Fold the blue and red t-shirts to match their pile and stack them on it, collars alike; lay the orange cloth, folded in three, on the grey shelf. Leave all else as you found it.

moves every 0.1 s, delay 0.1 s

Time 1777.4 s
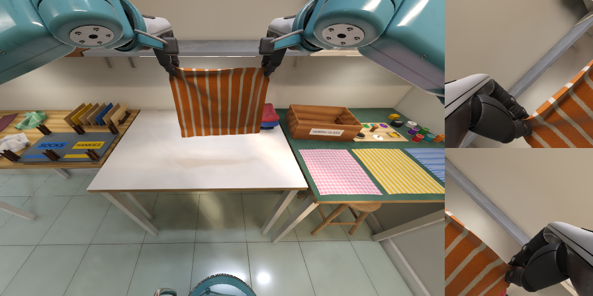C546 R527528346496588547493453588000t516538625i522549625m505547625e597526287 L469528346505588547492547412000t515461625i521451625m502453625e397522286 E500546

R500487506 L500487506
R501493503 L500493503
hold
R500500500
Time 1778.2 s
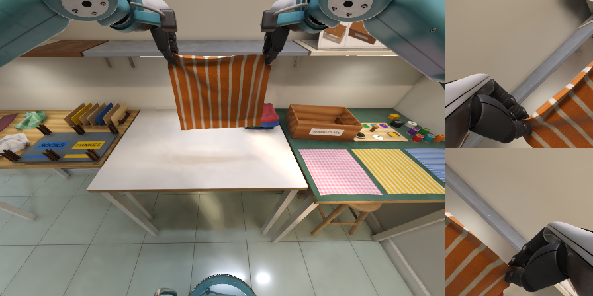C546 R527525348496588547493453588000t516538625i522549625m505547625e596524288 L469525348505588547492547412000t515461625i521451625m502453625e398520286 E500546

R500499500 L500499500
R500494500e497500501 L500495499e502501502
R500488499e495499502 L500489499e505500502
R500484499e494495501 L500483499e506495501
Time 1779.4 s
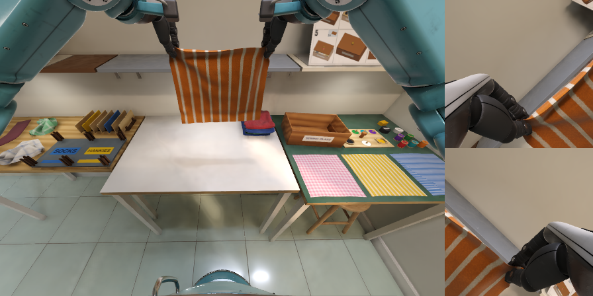C546 R527523354496588547493453588000t516538625i522549625m505547625e591532294 L469523354505588547492547412000t515461625i521451625m502453625e404529293 E500546

R500480500e497484497 L500481500e503485498
R500480500e496484498 L500480500e503484498
R500480500e496484498 L500480501e504485498
R500480500e496484498 L500480500e504484499
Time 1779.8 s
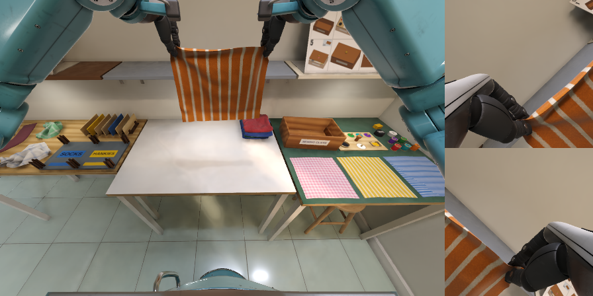C546 R527523356496588547493453588000t516538625i522549625m505547625e589534295 L469523357505588547492547412000t515461625i521451625m502453625e405531294 E500546

R500480501e497484498 L500481500e504485499
R500483501e497486498 L500483500e503487499
R500482500e497485498 L500481501e503485499
R500481500e497485498 L500481501e503485499
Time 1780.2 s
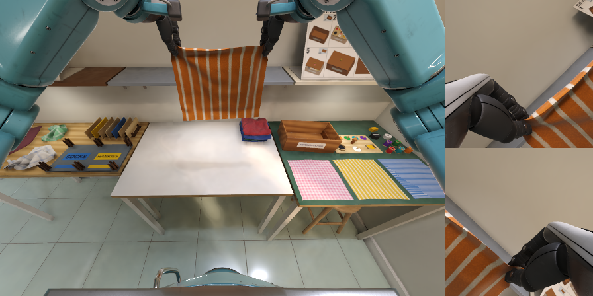C546 R527523359496588547493453588000t516538625i522549625m505547625e588535296 L469523359505588547492547412000t515461625i521451625m502453625e407533295 E500546

R500480500e496484499 L500480500e504485499
R500482500e496486499 L500482500e503486499
R500483500e496486499 L500483500e504487499
R500481501e496485499 L500481500e504485499
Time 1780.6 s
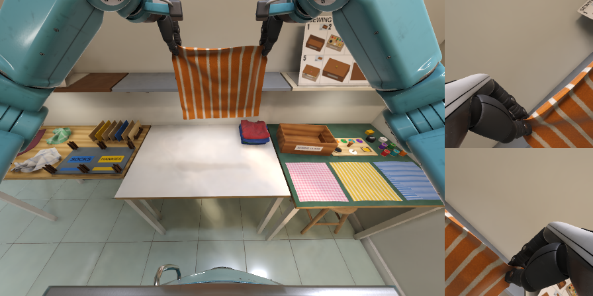C546 R527523360496588547493453588000t516538625i522549625m505547625e586537297 L469523360505588547492547412000t515461625i521451625m502453625e408535297 E500546

R500480501e495485499 L500480500e505485500
R500482500e495487499 L500482501e505487500
R501487500e496490499 L500487501e505491500
R500492501e495496500 L500492501e505497501
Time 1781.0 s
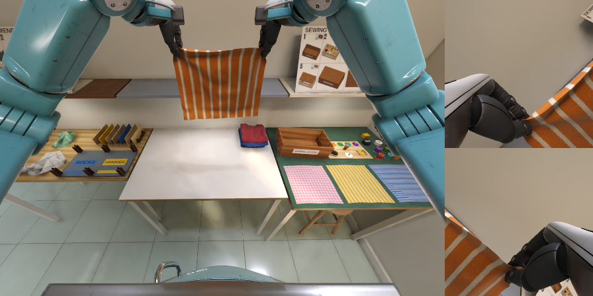C546 R528525362496588547493453588000t516538625i522549625m505547625e584541298 L469525362505588547492547412000t515461625i521451625m502453625e410539298 E500546

Re495502501 Le505502502
hold
hold
hold
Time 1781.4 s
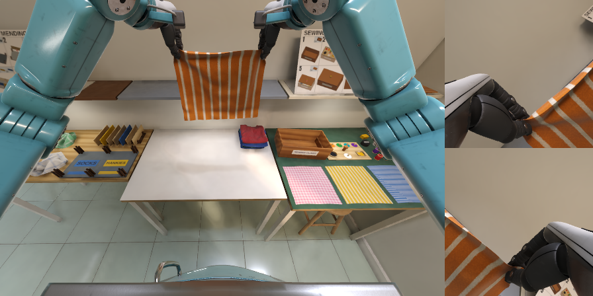C546 R528525362496588547493453588000t516538625i522549625m505547625e583543298 L469525362505588547492547412000t515461625i521451625m502453625e412541298 E500546

hold
B502500500
R500500500 B508500500
B519500500
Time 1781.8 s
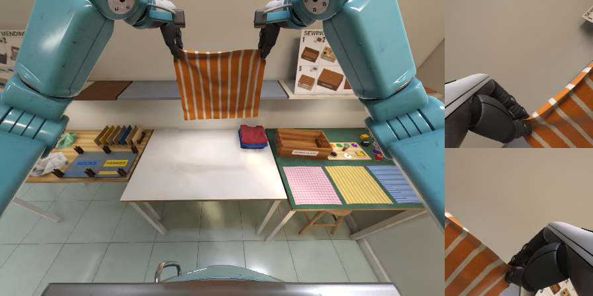C546 R527525362496588547493452588000t516538625i522549625m505547625e583543299 L469525362505588547492547412000t515461625i521451625m502453625e412541299 E500546

B531501500
B542501500
B551501500
B557501500
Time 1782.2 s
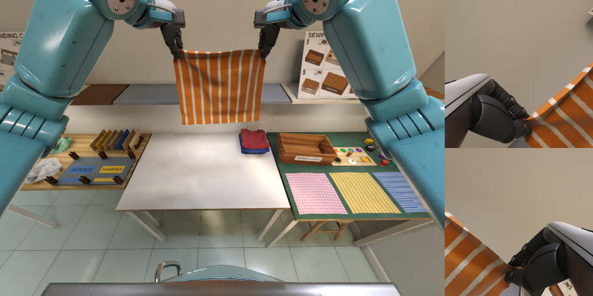C546 R528525362496588547493453588000t516538625i522549625m505547625e583543299 L469525362505588547492547412000t515461625i521451625m502453625e412541299 E500546

B560501500
B561500500
B560500500
L500500500 B556501500
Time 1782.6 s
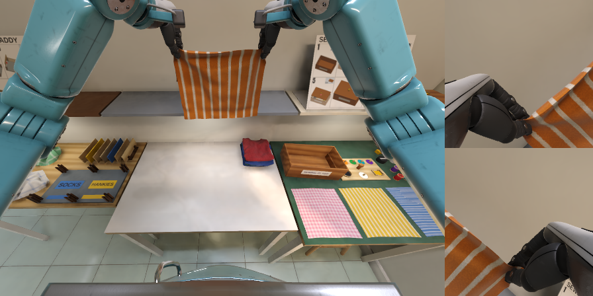C546 R528525362496588547493453588000t516538625i522549625m505547625e583543298 L469525362505588547492547412000t515461625i521451625m502453625e412541298 E500546

B550501500
B541501500
B531501500
B519500500
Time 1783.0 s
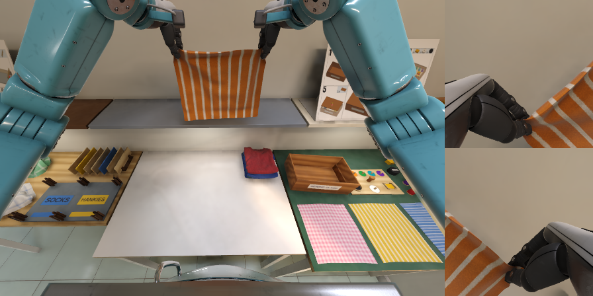C546 R528526362496588547493453588000t516538625i522549625m505547625e583542298 L469526362505588547492547412000t515461625i521451625m502453625e412541298 E500546

hold
hold
hold
hold
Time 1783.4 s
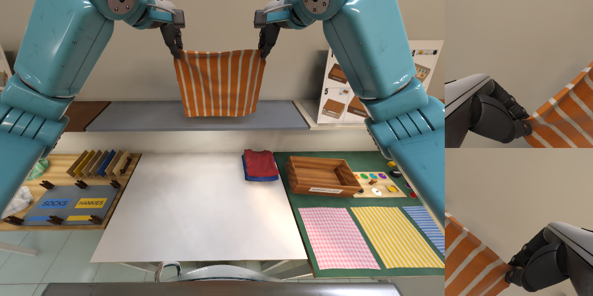C546 R527525362496588547493453588000t516538625i522549625m505547625e583543299 L469525362505588547492547412000t515461625i521451625m502453625e411541299 E500546

hold
hold
hold
hold
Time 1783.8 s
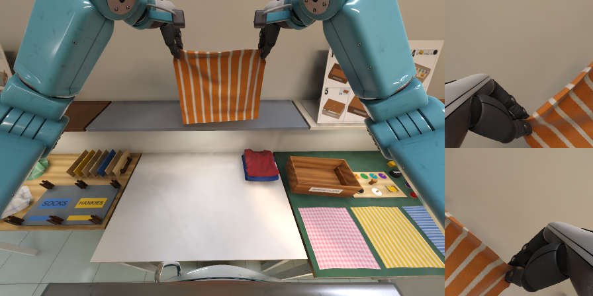C546 R527525362496588547493453588000t516538625i522549625m505547625e583543299 L469525362505588547492547412000t515461625i521451625m502453625e411541298 E500546

hold
hold
hold
hold
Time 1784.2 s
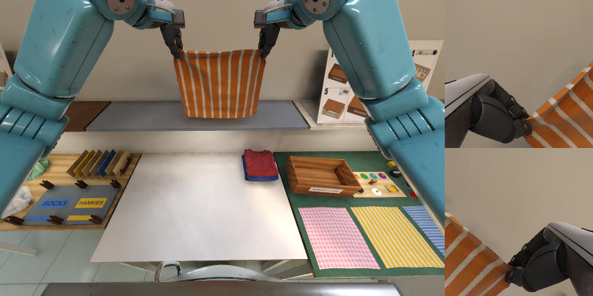C546 R527525362496588547493453588000t516538625i522549625m505547625e583543298 L469525362505588547492547412000t515461625i521451625m502453625e411541298 E500546

hold
hold
hold
hold
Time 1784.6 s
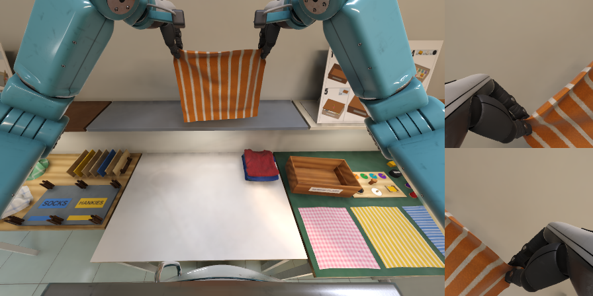C546 R528525362496588547493453588000t516538625i522549625m505547625e583543299 L469525362505588547492547412000t515461625i521451625m502453625e411541298 E500546

hold
hold
hold
hold
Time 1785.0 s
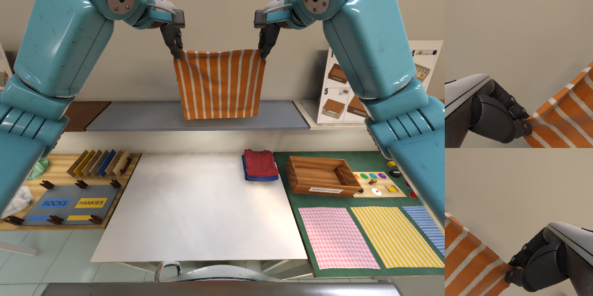C546 R528525362496588547493453588000t516538625i522549625m505547625e583543299 L469525362505588547492547412000t515461625i521451625m502453625e411541299 E500546

hold
hold
hold
hold
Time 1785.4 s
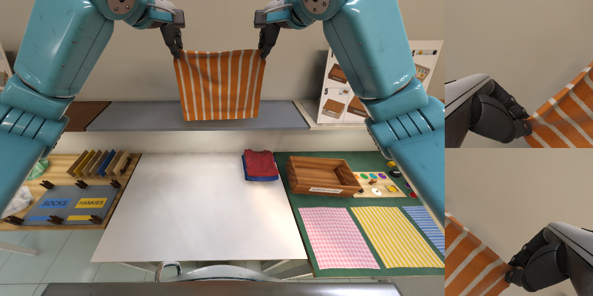C546 R527525362496588547493453588000t516538625i522549625m505547625e583543299 L469525362505588547492547412000t515461625i521451625m502453625e411541299 E500546

hold
hold
hold
hold
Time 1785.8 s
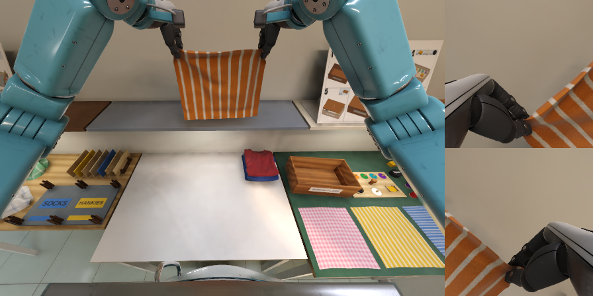C546 R527525362496588547493453588000t516538625i522549625m505547625e583543299 L469525362505588547492547412000t515461625i521451625m502453625e411541299 E500546

hold
hold
R500500501 L500500501
R500501505 L500501505
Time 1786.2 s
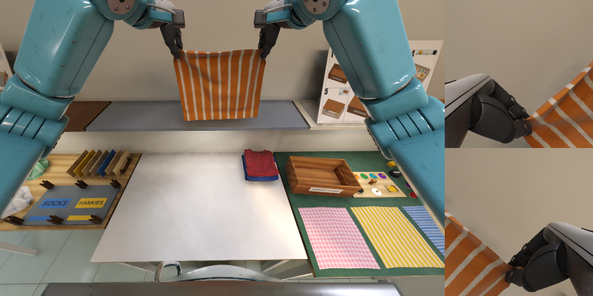C546 R528525362496588547493453588000t516538625i522549625m505547625e583543299 L469525363505588547492547412000t515461625i521451625m502453625e412541299 E500546

R500501509 L500501509
R500502514 L500502514
R500502518 L500502518
R500503520 L500503520
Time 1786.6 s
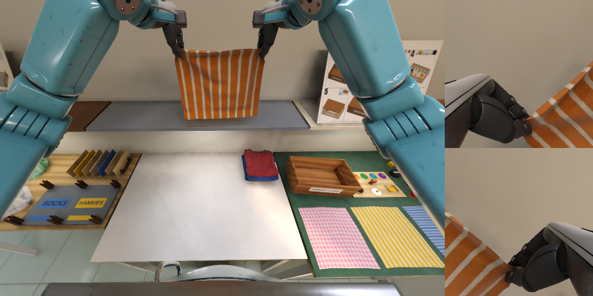C546 R528526368496588547493453588000t516538625i522549625m505547625e581542299 L469526368505588547492547412000t515461625i521451625m502453625e413541299 E500546

R501503520 L501502520
R501503519 L501502520
R500502519 L500503520
R500502520 L500503520
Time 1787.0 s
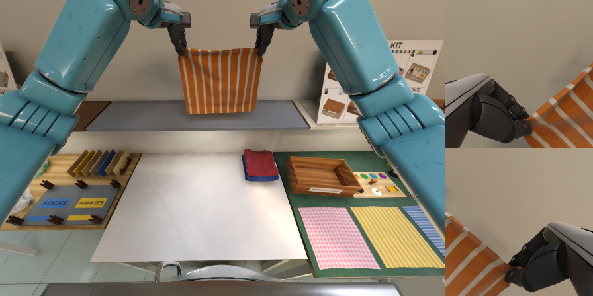C546 R528527376496588547493453588000t516538625i522549625m505547625e579542300 L470527377505588547492547412000t515461625i521451625m502453625e417540300 E500546

R500503520 L500503519
R500503519 L500503519
R500503519 L500503520
R501503520 L500503520
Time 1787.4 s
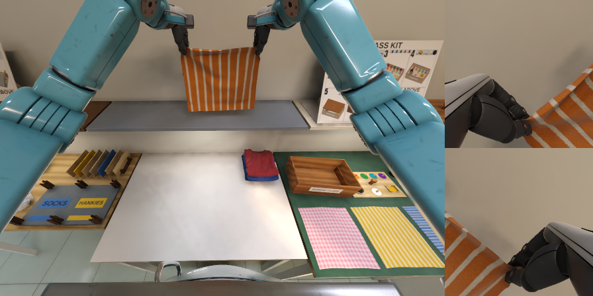C546 R528529385496588547493453588000t516538625i522549625m505547625e575541301 L470529385505588546492547412000t515461625i521451625m502453625e421539301 E500546

R500503520 L500503520
R500502520 L500502520
R500502519 L500502519
R500502519 L500503519
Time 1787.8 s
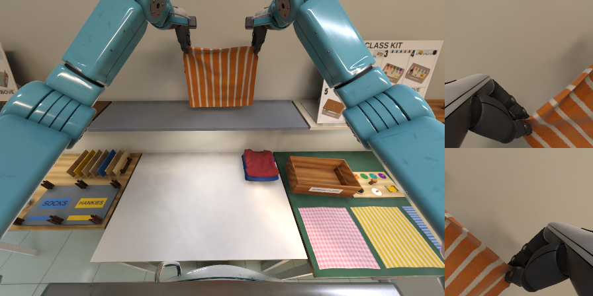C546 R528530394496588547493453588000t516538625i522549625m505547625e570538302 L470530394505588546492547412000t515461625i521451625m502453625e426537302 E500546

R500503519 L500503519
R500504520 L500504520
R500505519 L500505519
R500508517 L500507517
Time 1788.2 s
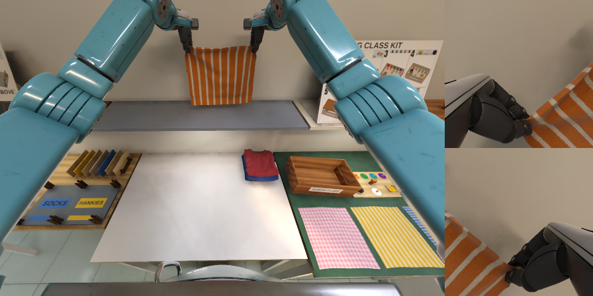C546 R528532402496588547493453588000t516538625i522549625m505547625e564535302 L470532402505588546492547412000t515461625i521451625m502453625e432534303 E500546

R500510515 L500510514
R500513507499500500500 L500514507499500501500
R500515498498500499500 L500516498498500501500
R500514490497500499500 L500514490497500500500
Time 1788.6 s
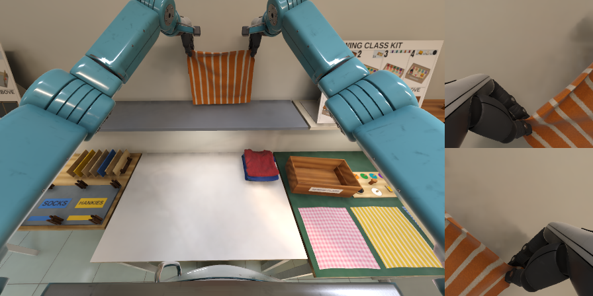C546 R528537405496589545493455589000t516538625i522549625m505547625e561535302 L470537405504589545491545411000t515461625i521451625m502453625e435535303 E500546

R500512485496500500500 L500511485496500500500
R500510483495500500500 L499510483495500500500e486506500
R500509482495500500500e512507500 L500509483494500501500
R500509483494500499500e512504498 L500509483494500501500
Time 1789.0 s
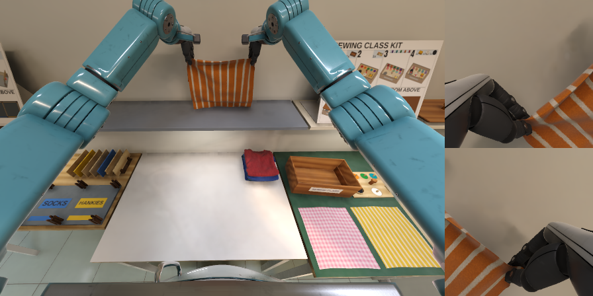C546 R528542398496592540493460591000t516538625i522549625m505547625e567540302 L470542399503592539491539408000t515461625i521451625m502453625e429539303 E500546

R500511484494500499500 L500510484494500500500
R500512485494500500500 L500511485494500500500
R500512485494500500500 L500512485494500500500
R500512486494500499500 L500513486494500501500
